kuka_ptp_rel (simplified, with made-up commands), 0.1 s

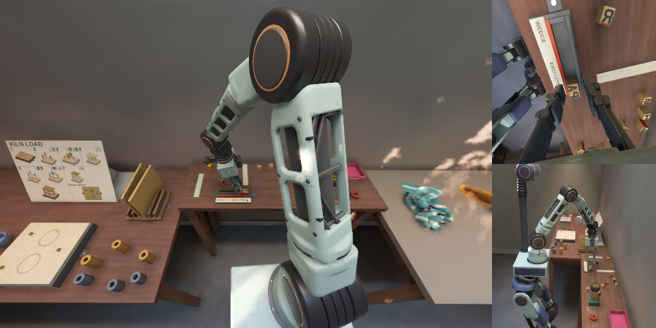R joints -13 29 18 115 -28 48 -40, 418 136 72, 0 -24 -97, 100 1 0, 34. Torso joints 383. Base. Camera -1 130 659, 68 -4 -73, -6 -100 0

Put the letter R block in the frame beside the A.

PTP_REL {A1 1.47, A2 0.19, A3 1.73, A4 -0.47, A5 -0.38, A6 -1.24, A7 -5.81}
